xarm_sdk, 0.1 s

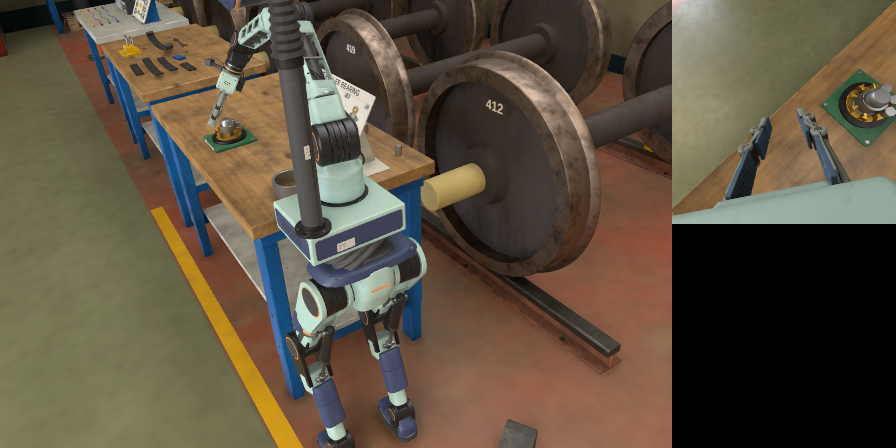R 698 120 1037, 26 45 -85, 87 -49 1, 46. Base. Camera -1102 557 1730, 76 -36 -55, -48 -87 -9
arm.set_servo_cartesian([697.7, 119.7, 1037.4, 179.3, -31.3, 61.1])
arm.set_gripper_position(285)
base.move(0.0, 0.0, 0.0)

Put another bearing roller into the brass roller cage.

arm.set_servo_cartesian([669.8, 85.2, 1063.4, 179.7, -33.1, 56.4])
base.move(0.0, -0.1, 0.0)
